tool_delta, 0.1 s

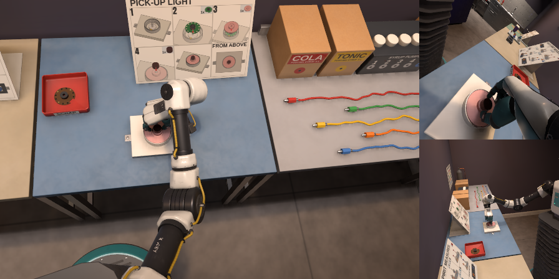R -55 1006 429, 0 100 0, -98 0 -19, 19, tips 15 23 124, 15 71 126, 6 44 74, -10 40 66, -22 39 59. Base. Camera 1075, 11 92 36, 99 -12 0

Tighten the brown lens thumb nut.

R502499500500501499501t500500500i500500499m500500501r500500500l501501499 B500500500
